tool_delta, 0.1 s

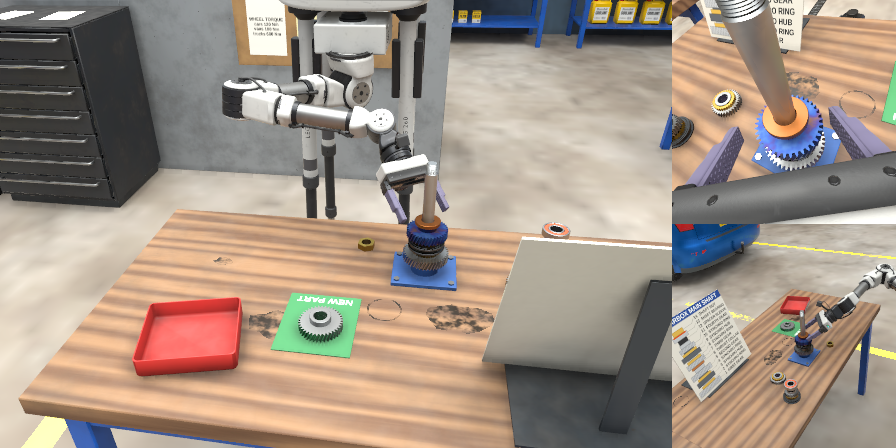R 172 580 998, 35 57 -74, -90 0 -43, 95. Base. Camera 726, -1 52 85, 100 2 0

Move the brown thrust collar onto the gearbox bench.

R510502516500500500500 B500500500
